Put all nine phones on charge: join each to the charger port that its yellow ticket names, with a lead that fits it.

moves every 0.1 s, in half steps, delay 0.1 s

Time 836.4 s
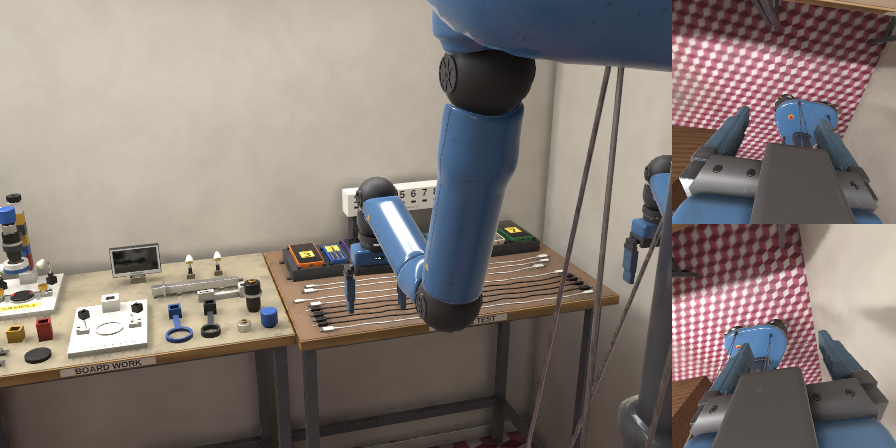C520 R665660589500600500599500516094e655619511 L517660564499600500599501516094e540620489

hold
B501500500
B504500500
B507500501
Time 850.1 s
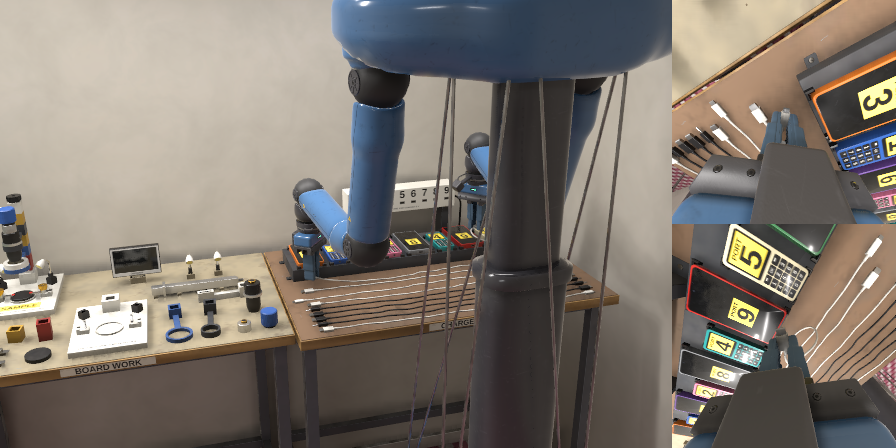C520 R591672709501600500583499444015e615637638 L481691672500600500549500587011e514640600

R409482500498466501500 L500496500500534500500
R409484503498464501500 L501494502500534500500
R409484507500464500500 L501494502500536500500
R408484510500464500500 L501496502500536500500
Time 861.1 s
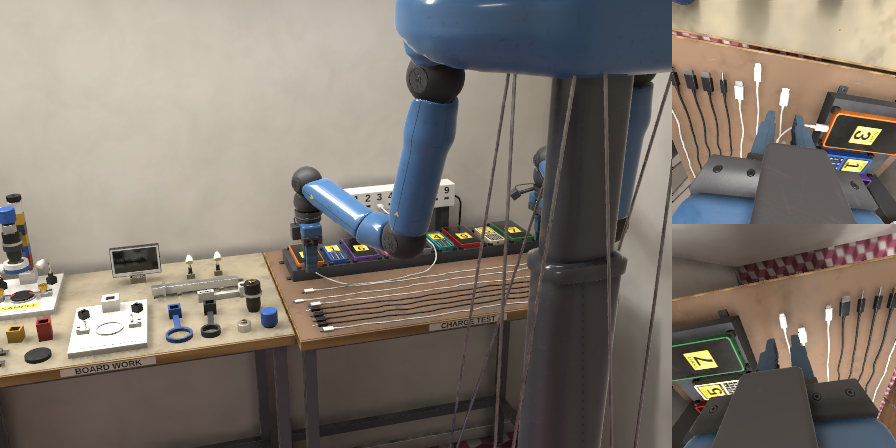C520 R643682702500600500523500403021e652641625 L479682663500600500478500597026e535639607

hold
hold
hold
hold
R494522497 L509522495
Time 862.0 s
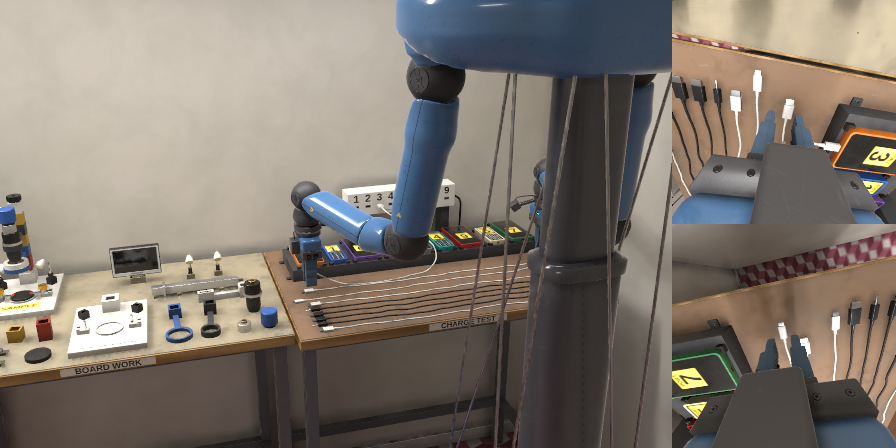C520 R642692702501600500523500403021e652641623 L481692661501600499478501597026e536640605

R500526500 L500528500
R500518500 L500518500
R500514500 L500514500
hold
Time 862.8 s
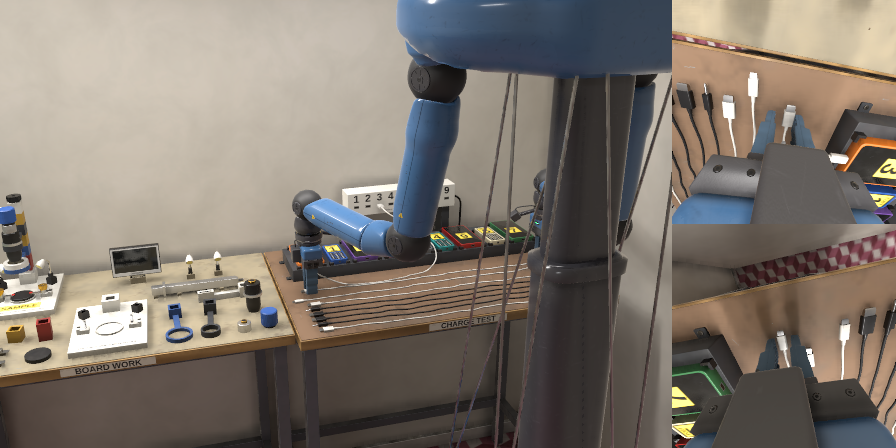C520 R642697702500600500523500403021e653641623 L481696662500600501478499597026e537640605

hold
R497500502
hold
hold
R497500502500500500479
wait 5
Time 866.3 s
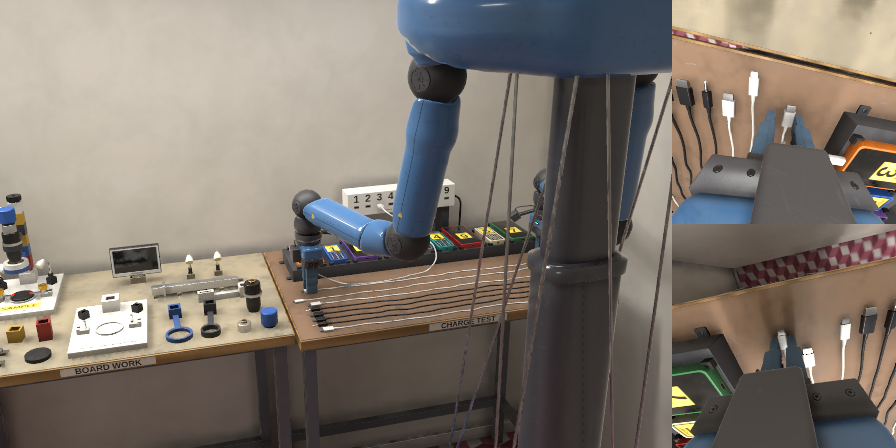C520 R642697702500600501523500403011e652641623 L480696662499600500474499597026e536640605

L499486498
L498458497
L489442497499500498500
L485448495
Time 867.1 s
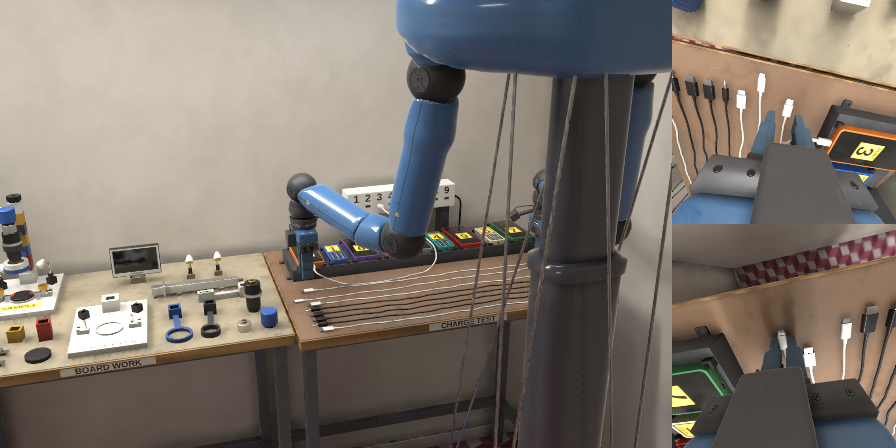C520 R642697702500600500523500403011e652641623 L478685661501600500474501597026e534639607

L511520510500504500500
L518538519501508502500
L514542512
L505536504
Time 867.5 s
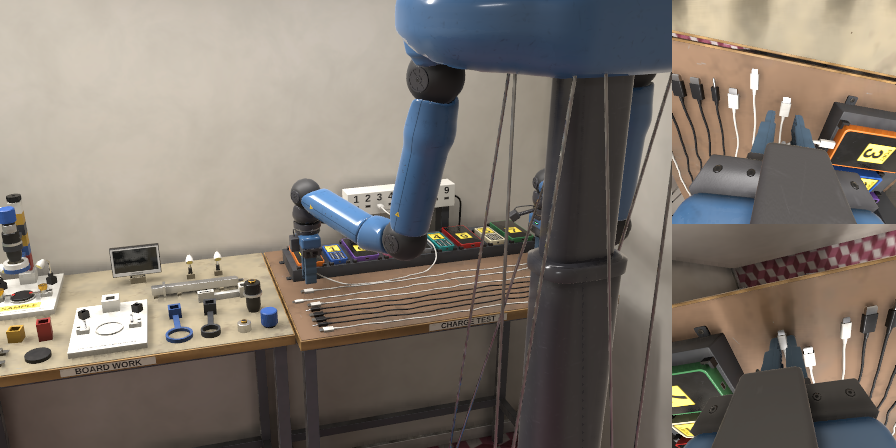C520 R642697702500600500523500403011e652641623 L481691663500600500478500597026e536640606

L500530500500500500500
L500524500
L500518500
L500512500
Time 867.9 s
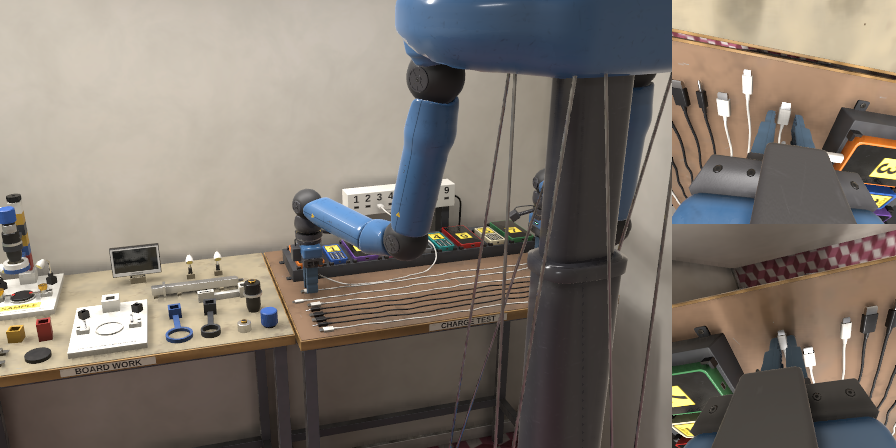C520 R642697702500600500523500403011e652641623 L481697664500600500478500597026e536640606

hold
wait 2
L500500500500500500474
hold
hold
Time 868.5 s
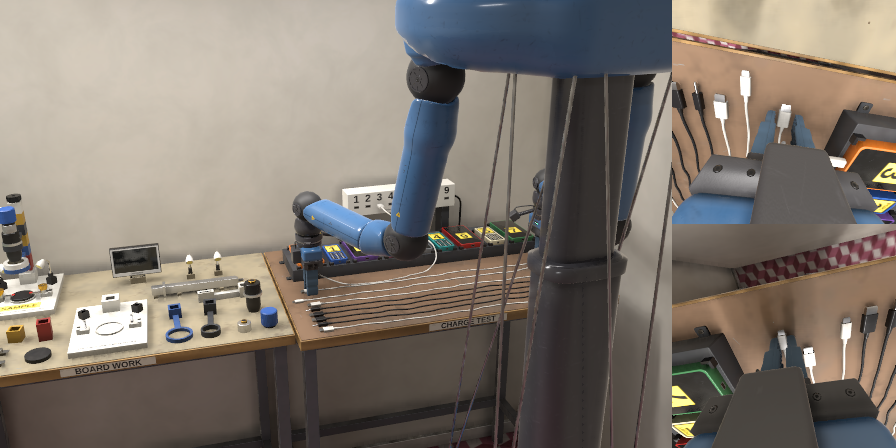C520 R642697702500600500523500403011e652641623 L481697664500600500478500597026e536640606

hold
hold
hold
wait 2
R490472499500496500500 L502492499
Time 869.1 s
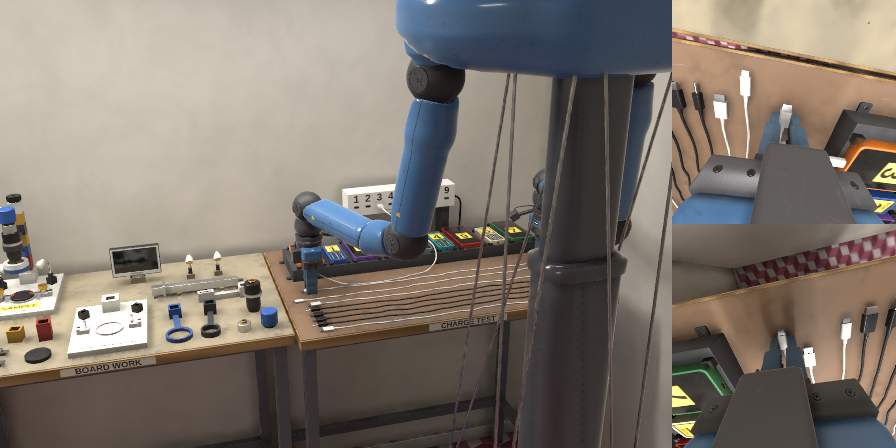C520 R642697702500600500523500403011e652641623 L481697664500600500478500597015e536640606

R479448496500490500500 L503482501
R464444494500478500500 L504476502
R452454489500470500500 L506474503
R445464489500464500500 L511472507500506500500
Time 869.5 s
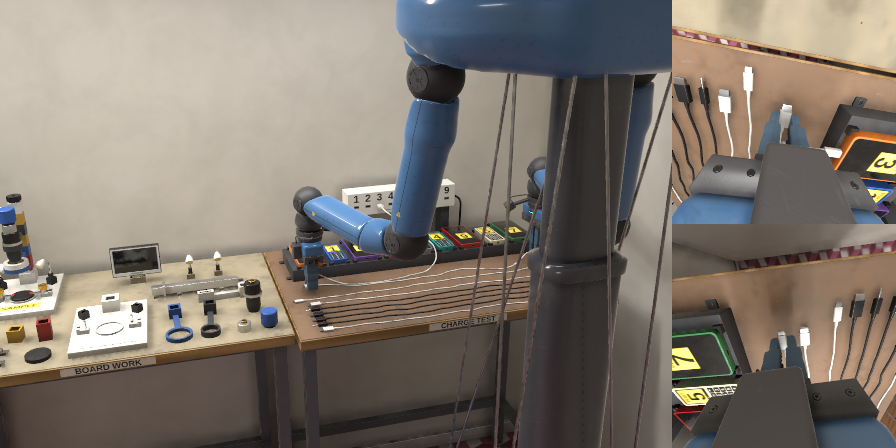C520 R634687701501600501537501407011e652641623 L482693664500600500478500597015e536640606

R440472489498464501500 L516472511500510500500
R437478488498464501500 L521474516500512500500
R435482488498464501500 L522476517500514500500
R434486486500464500500 L525480518499514498500
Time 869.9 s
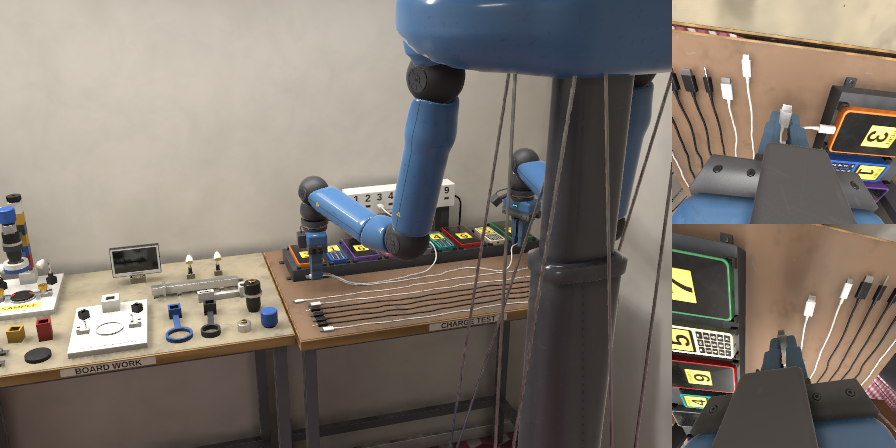C520 R620681698501600500561500421011e650641626 L486687667500600500487500599015e537640607

R434488486500464500500 L526482520499512498500
R434490486498464501500 L528484520500514500500
R435490488498466501500 L527486519502514499500
R435492488501464502500 L528488520502512499500
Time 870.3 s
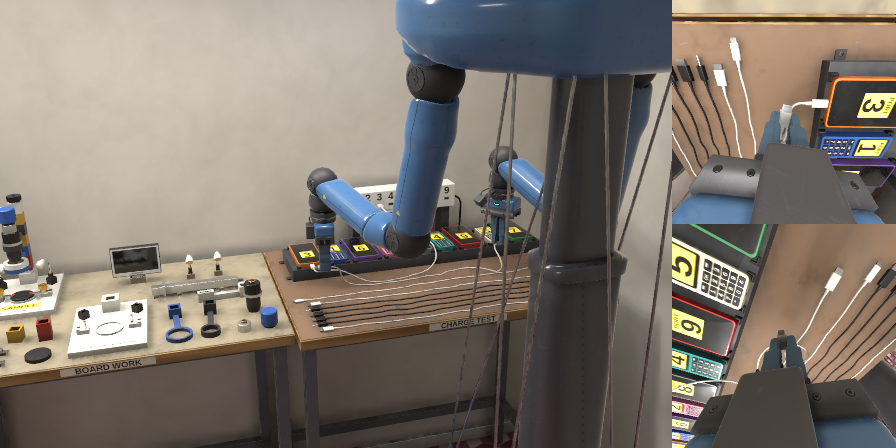C520 R606679695501600500580499440011e646641630 L492684671500600500497500600015e538640608

R434494486501464502500 L528490520500512500500
R432496487498464501500 L528490520500514500500
R433496489498464501500 L529492522500514500500
R433498489500464500500 L529494522500512500500
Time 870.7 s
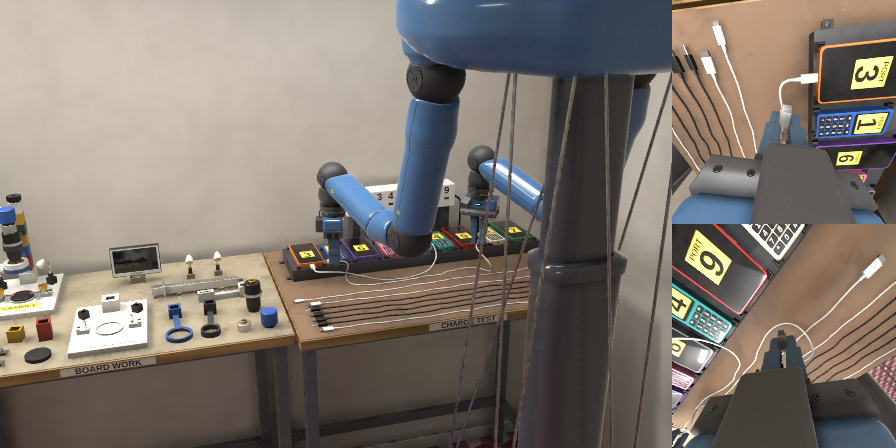C520 R591678693500600500594500465011e641639634 L498682676500600500507500600015e539640609

R431500490500464500500 L528494520499512498500
R432502491500464500500 L528494520499512498500
R433502493499466503500 L527494519502512499500
R432506496499466503500 L524496516502512499500
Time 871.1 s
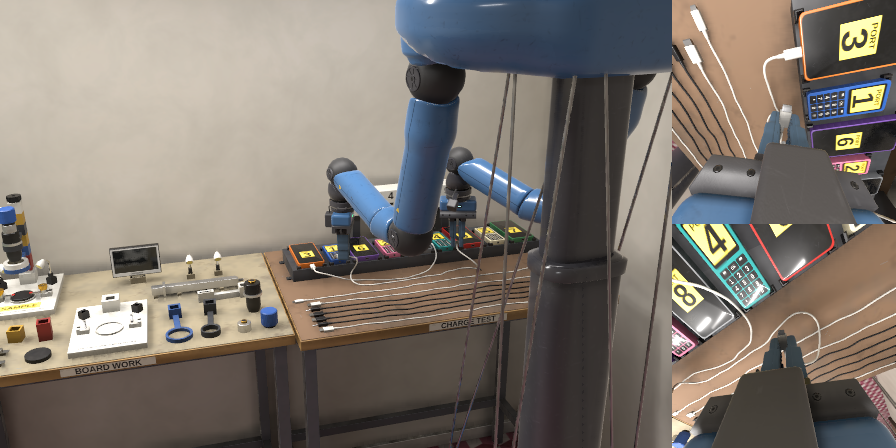C520 R576679691500600500600500491011e633637638 L504680681500600499516500599015e539639611

R434512499500464500500 L523496515500510500500
R436520505500464500500 L520498514500508500500
R442528511500466500500 L517498513500508500500
R456534517501476502500 L515498510500506500500
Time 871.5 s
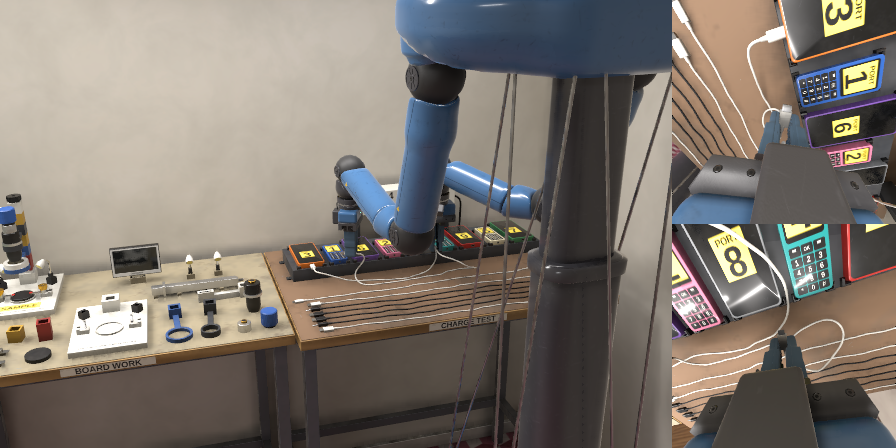C520 R562683692501600500598499518011e624633642 L509680684500600500523500597015e540639613

R474534520501488502500 L512498509500504500500
R489522513
L503500501500502500500
hold
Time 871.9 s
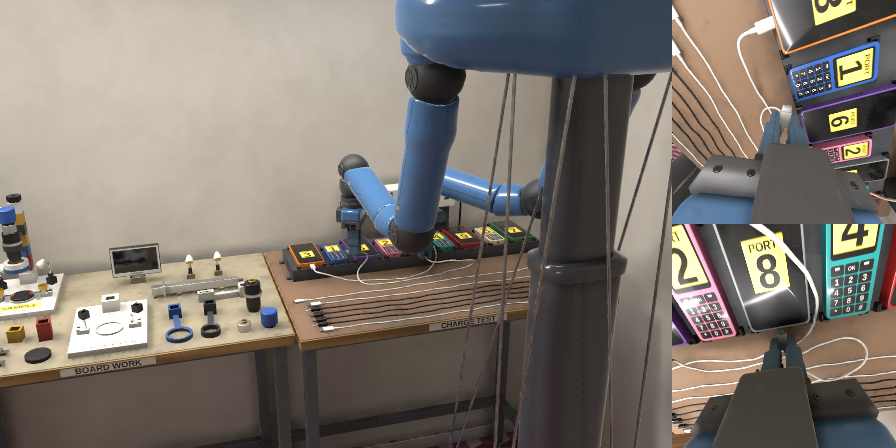C520 R558688695500600500597500523011e621632645 L510680685500600499525501597015e540639613

hold
hold
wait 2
L500498500
hold
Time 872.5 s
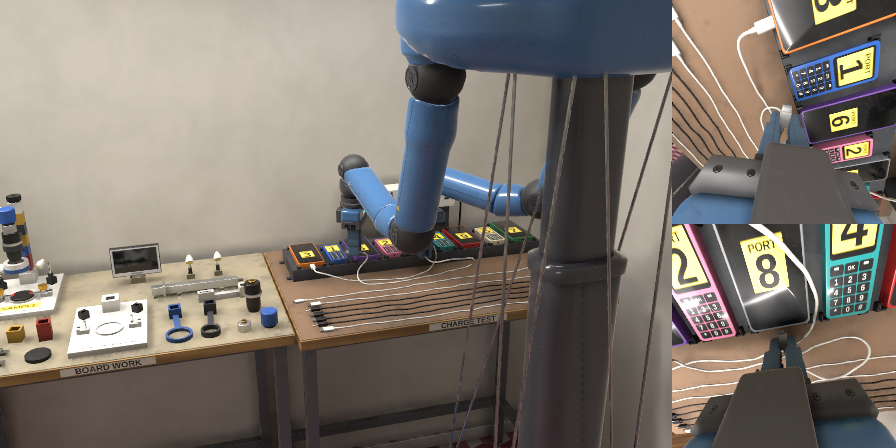C520 R558688695500600501597500523011e621632645 L510680685500600499525501597015e540639613

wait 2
R502500503
R501500506498500501500
R499500510
R496500514
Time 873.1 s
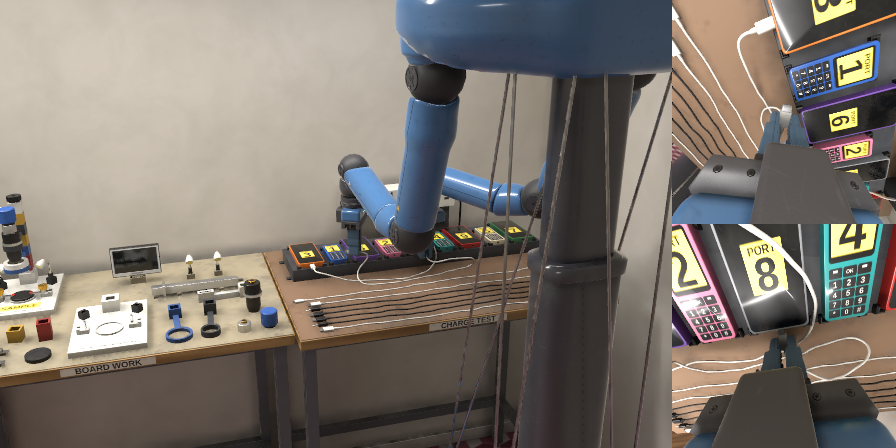C520 R558688696500600500597500523011e620631646 L510680685500600499525501597015e540639613

R497500515
R496500516502500499500
R496500521504500500500
R495500524505500501500
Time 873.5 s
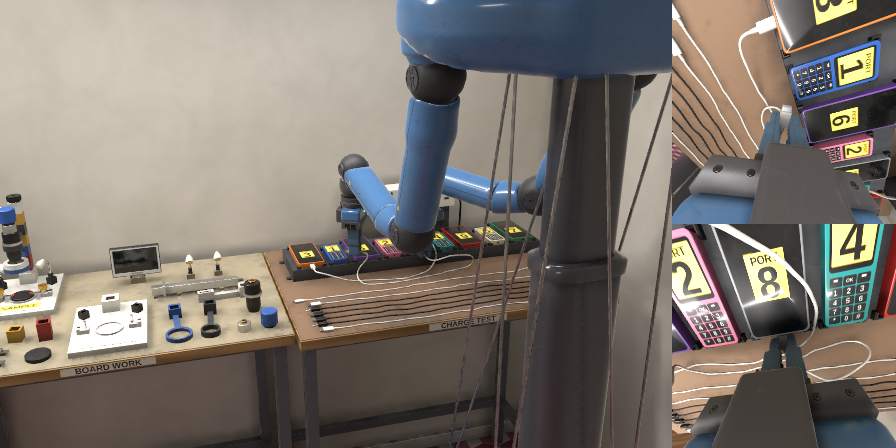C520 R558688698501600500597499524011e619630647 L510679684500600500525500597015e540639613

R496500521
hold
hold
hold
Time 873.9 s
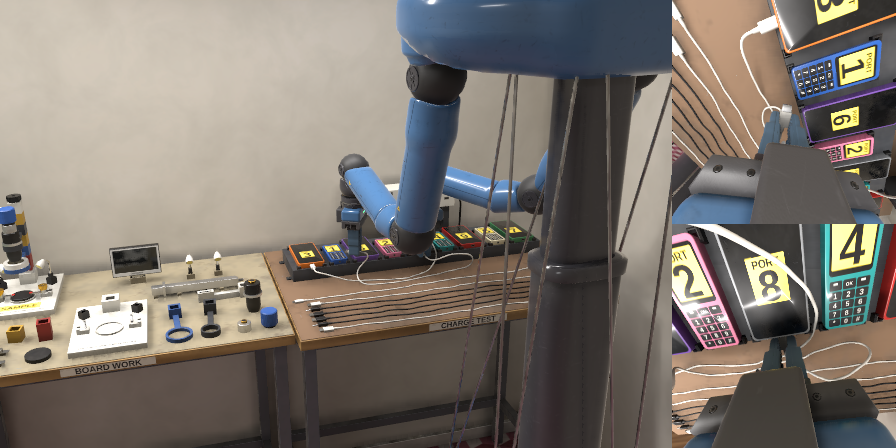C520 R558688698500600500597500524011e619630648 L510679684500600500525500597015e540639613

R499500510
R499500503503502501500
R501500497500500500500
R503500494
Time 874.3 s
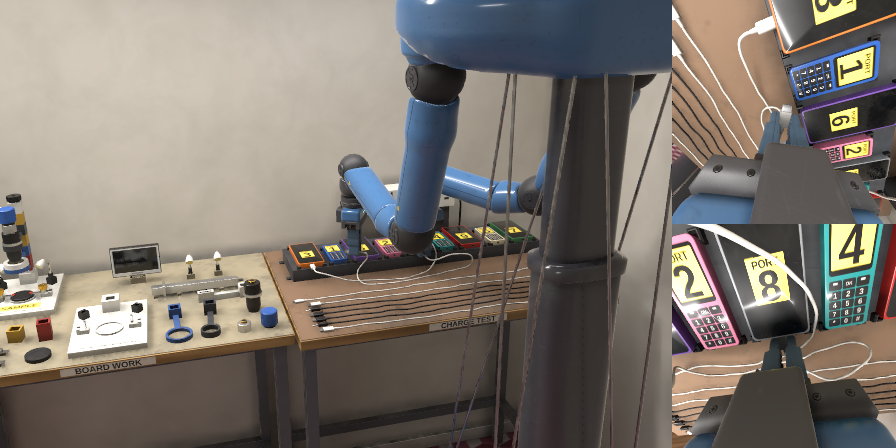C520 R558688698500600500597500524011e619630647 L510680685500600499525501597015e540639613

hold
hold
hold
hold
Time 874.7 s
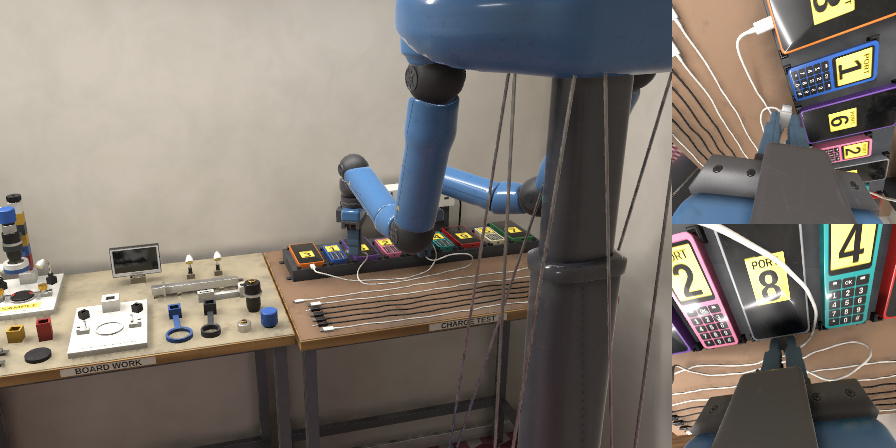C520 R558688698500600501597500524011e620631646 L510680685500600499525501597015e540639613

R501500495497500499510
hold
R501500495
hold
hold
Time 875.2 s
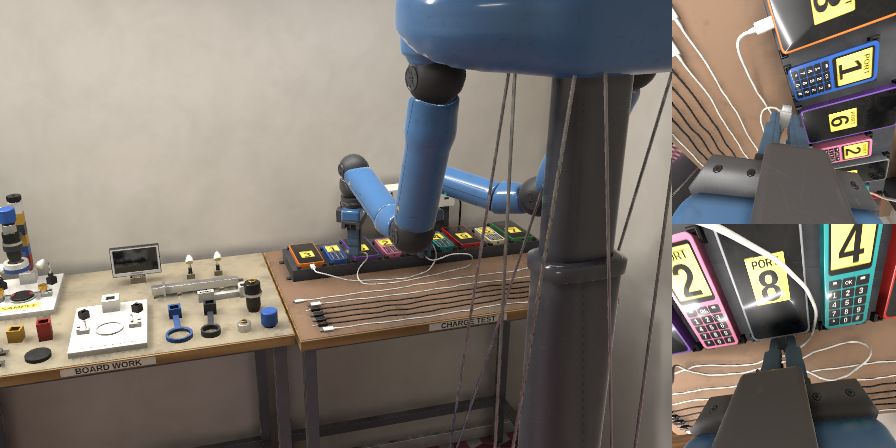C520 R558688697500600500597500524019e620631646 L510680685500600499525501597015e540639613

hold
hold
hold
R501472497500504500505
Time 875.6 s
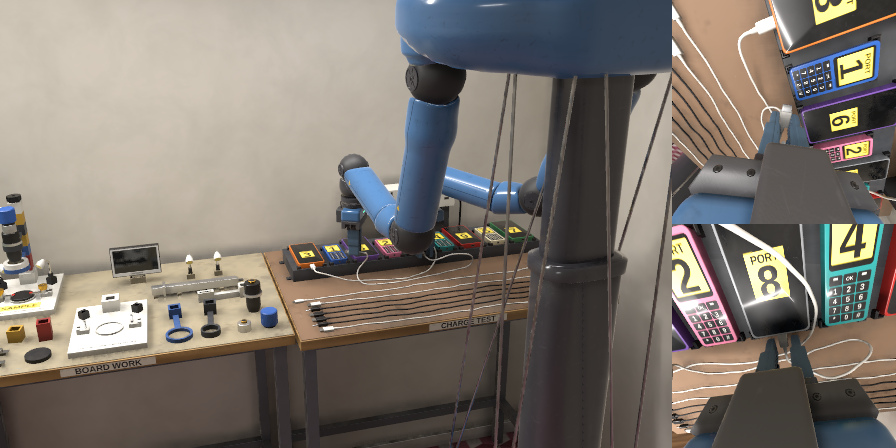C520 R558688697500600499597500524021e620631646 L510680685500600499525501597015e540639613

R504446495500510500500 L505498501500502500500
R523448496500522500500 L529492513500512500500
R544466495500532500500 L556486527500522500500
R558480496500534500500 L575480537500530500500
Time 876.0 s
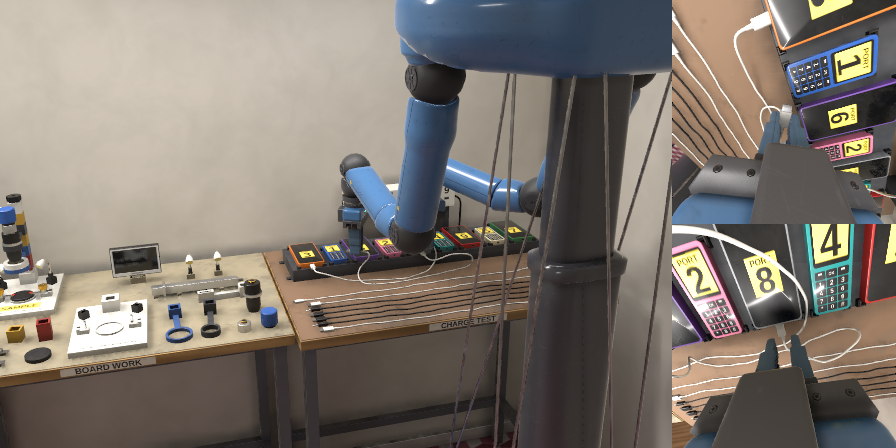C520 R561679696500600500599500512026e623632645 L514679687500600499531501595015e541639615

R563488497500536500500 L584478543500534500500
R564494499500536500500 L586478547502536499500
R562498498500536500500 L586478547502536499500
R561498497499536498500 L583480546499536498500
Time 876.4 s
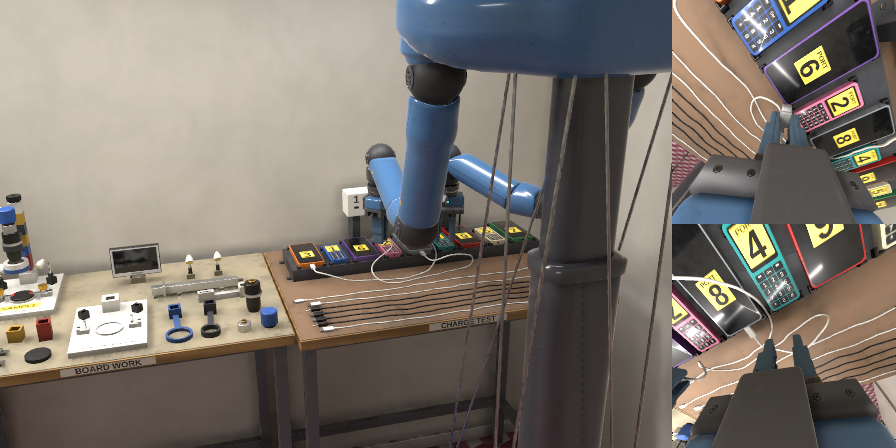C520 R575676696499600500599501485026e632636640 L533674696499600500555500584015e545637621

R562498496499536498500 L582480549499536498500
R563500497502534499500 L583478553502536499500
R564500499502534499500 L582478556502536499500
R564500499500536500500 L578480558502536499500
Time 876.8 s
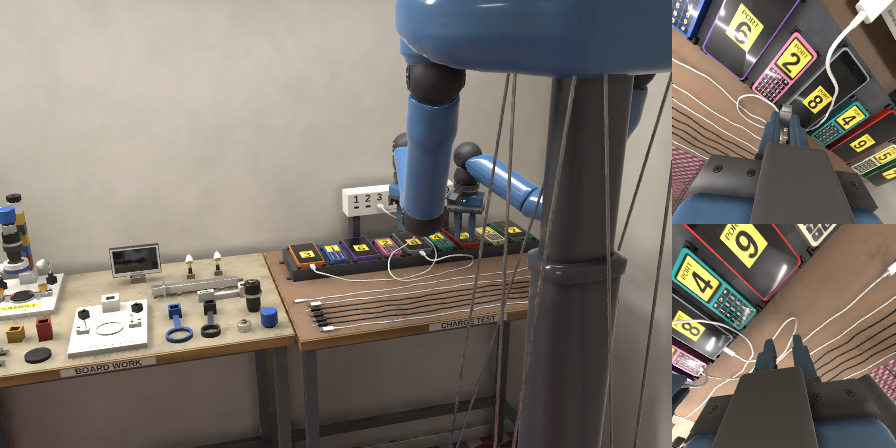C520 R589676695500600500591500459026e640639635 L551670707500600500576500566015e550633632

R562502498500536500500 L577482559500536500500
R561502497499534498500 L573484564500534500500
R563502497499534498500 L567484570502534499500
R563502497500536500500 L556486576501536497500
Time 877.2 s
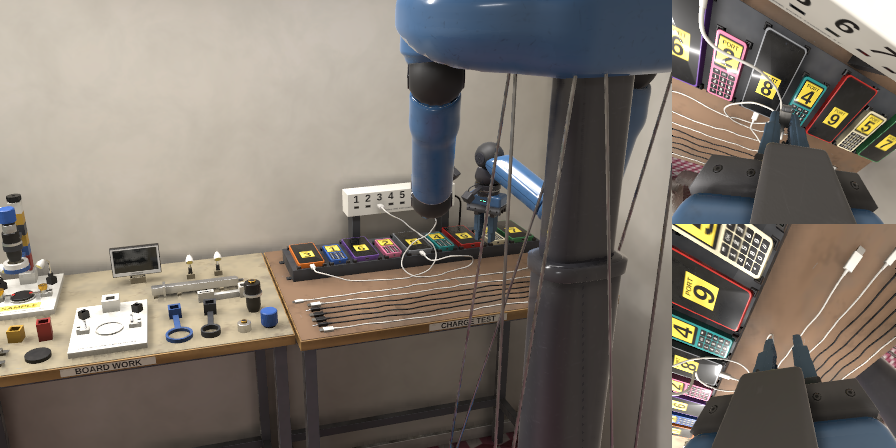C520 R603676694500600500577500436026e646641630 L567666721499600500590501543015e557624646

R562502498500536500500 L543490577502532499500
R562504498500536500500 L525494569502520499500
R563506497501536497500 L507498556502510499500
R562506496501534497500 L498500532
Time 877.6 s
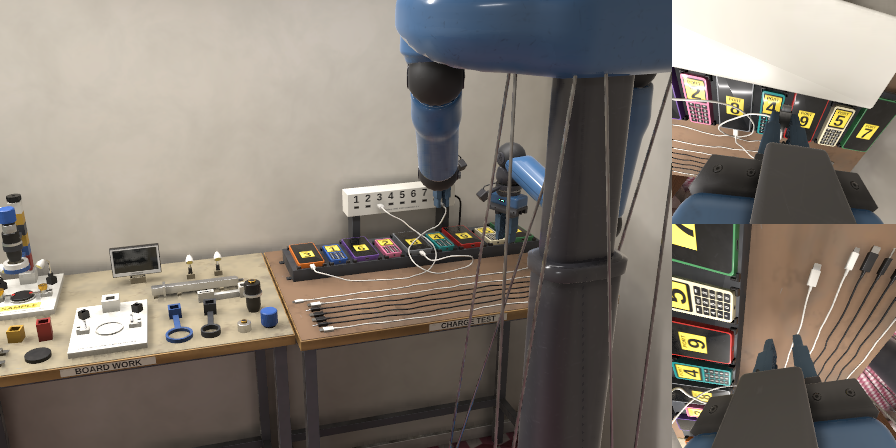C520 R617677694499600500556500417026e651641624 L576665737500600500597500524015e561612660

R561506497500534500500
R561508497500536500500 L497500499500500500500
R561512497500534500500
R553518499502522499500
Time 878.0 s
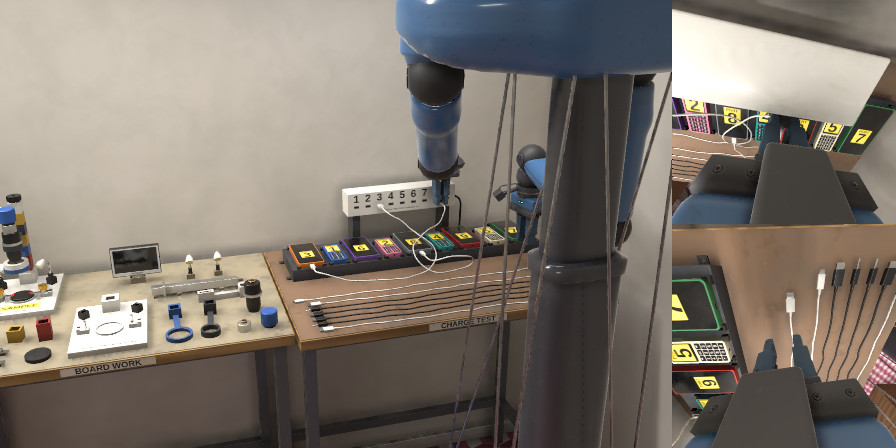C520 R630679693500600500532500405026e653641619 L575665739500600500597500523015e561610661

R541524499501512497500
R522516498
hold
hold
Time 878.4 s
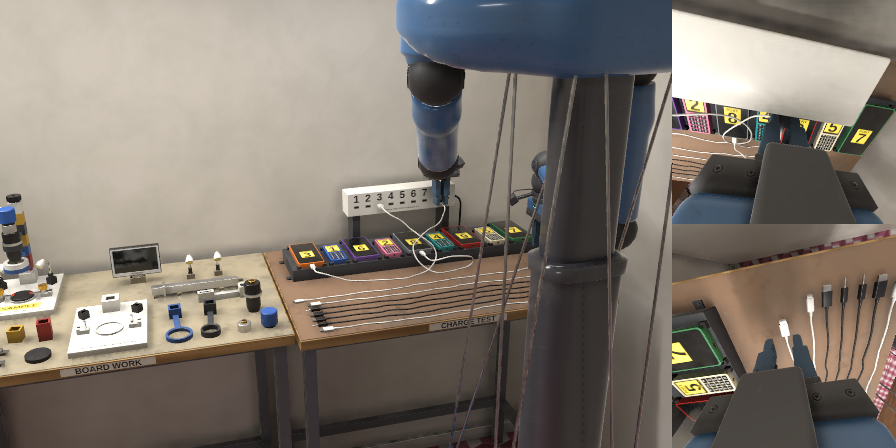C520 R638683693500600500524500403026e654641616 L575665739500600500597500524015e561610661

hold
L499498503
L497498506
L495498512
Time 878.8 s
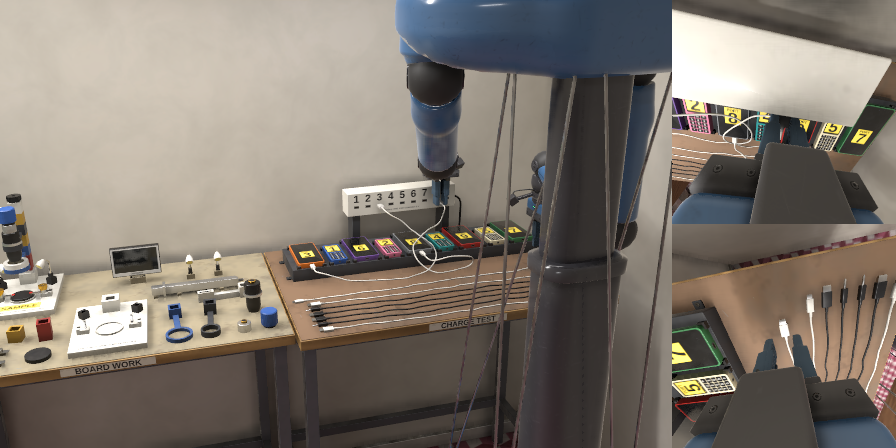C520 R637683693500600500524500403026e654641617 L575665740500600500597500524015e561610661

L495498515
L495498519503502501500
L496498521
L494498525505500501500
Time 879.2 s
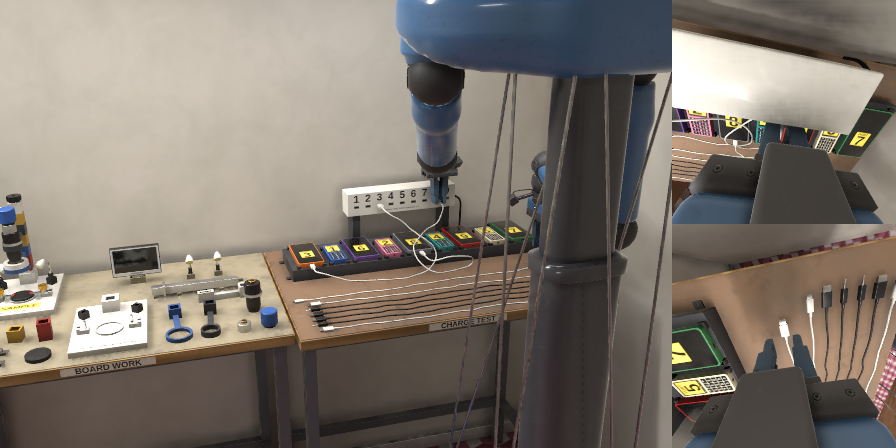C520 R637683693500600500524500403026e654641616 L574665742500600499597500523015e561606664

L492498530507498500500
L492498530
hold
hold
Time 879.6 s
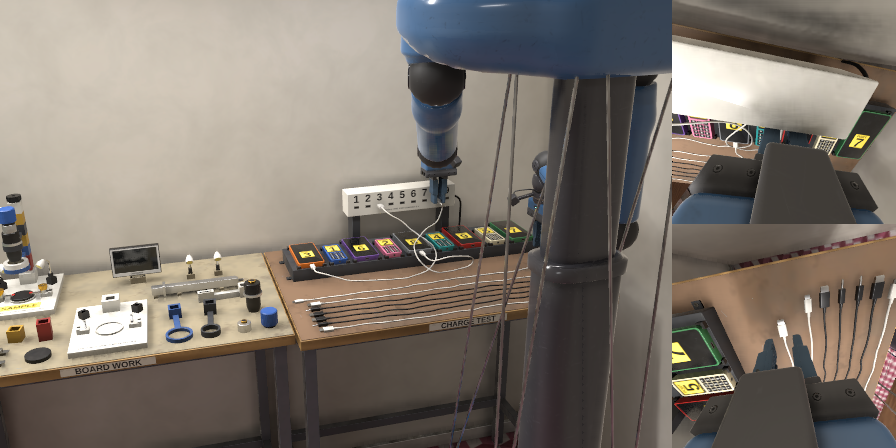C520 R638683692500600501524500403026e654641616 L574665743500600499597500523015e560604665

L498498513505500501500
L499498503504500500500
L501498497502500499500
L501498495500500500500
